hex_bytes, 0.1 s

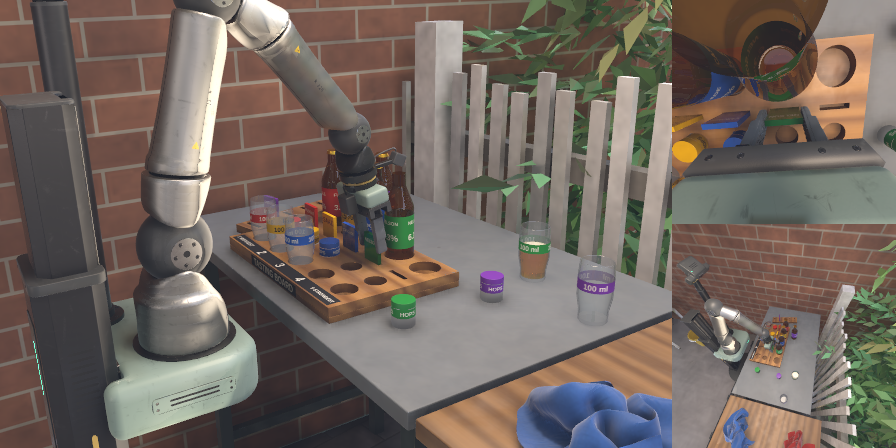R 56 452 1245, 18 98 10, 51 0 -86, 47. Base. Camera 522, -1 32 95, 100 3 0

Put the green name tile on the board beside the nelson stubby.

7FB800813800800800A14800800800
